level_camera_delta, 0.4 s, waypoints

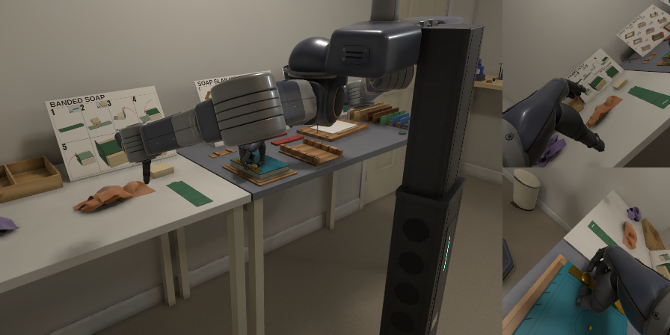R -3 547 1334, -4 100 -3, -72 -5 -69, 15, tips 17 25 107, 18 68 108, 6 43 73, -10 40 64, -22 40 57. L -276 360 950, -19 84 51, 30 55 -78, 96, tips 15 12 123, 21 -106 124, 4 -106 125, -13 -107 122, -28 -104 102. Base. Camera 583, -1 38 93, 100 2 0

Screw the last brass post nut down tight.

R499499497500435500499t500500500i500500500m500500500r500500502l501499502 L500500500500500500500t500500500 B500500500
